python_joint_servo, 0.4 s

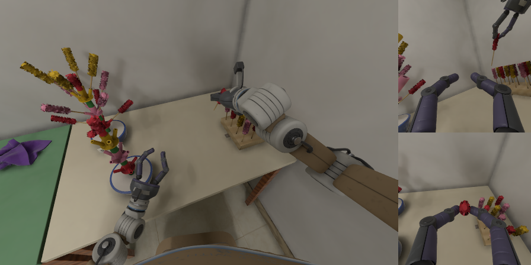R joints 46 19 -51 125 15 -96 127, 514 -133 328, 87 8 -48, 8 -100 -1, 14, tips 0 -16 145, 0 15 146. L joints -15 1 -15 89 -12 41 72, 402 109 179, 83 -36 42, -32 -93 -18, 23, tips 0 20 146, 0 -19 147. Torso joints 497. Base. Head -6 49. Camera 98 -8 624, 66 -7 -75, -10 -99 0
right.servo_j([0.805, 0.337, -0.892, 2.175, 0.264, -1.677, 2.217])
right.gripper.move(0.014)
right.move_thumb(0.000, -0.016, 0.145)
right.move_index(0.000, 0.015, 0.146)
left.servo_j([-0.259, 0.018, -0.266, 1.558, -0.211, 0.709, 1.248])
left.gripper.move(0.023)
left.move_thumb(0.000, 0.020, 0.146)
left.move_index(0.000, -0.019, 0.147)
torso.move(0.497)
base.move(0.000, 0.000, 0.000)
head.move(-0.100, 0.849)

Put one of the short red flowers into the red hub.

right.servo_j([0.824, 0.256, -1.088, 2.160, 0.156, -1.615, 2.229])
right.gripper.move(0.000)
right.move_thumb(0.000, -0.009, 0.143)
right.move_index(0.000, 0.004, 0.142)
left.servo_j([-0.155, -0.043, -0.287, 1.429, -0.205, 0.672, 1.247])
head.move(-0.102, 0.850)
